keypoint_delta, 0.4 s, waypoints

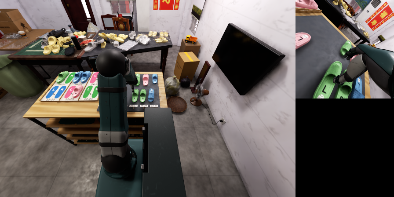R -120 657 672, 0 100 4, 2 -4 100, 77, tips 15 1 124, 21 92 125, 4 93 125. Base. Head -90 50. Camera 746, 0 77 64, 100 0 0

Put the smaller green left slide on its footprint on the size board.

R503515501500499507499500493t500503500i500498500m500499500 B500500500
